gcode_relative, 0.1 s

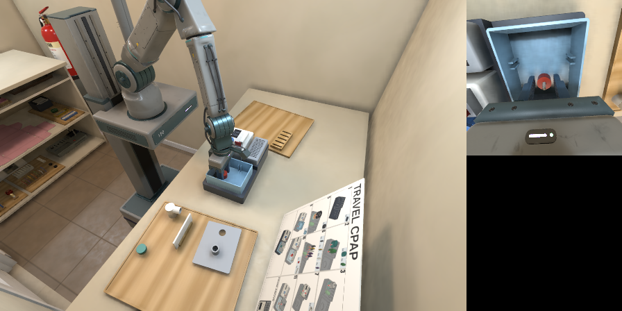R 474 -110 45, 0 0 -100, 1 -100 0, 38. Base. Camera 749 -572 679, -32 63 -71, 90 43 -2

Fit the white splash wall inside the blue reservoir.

G91 G1 X0.0 Y-0.2 Z13.1
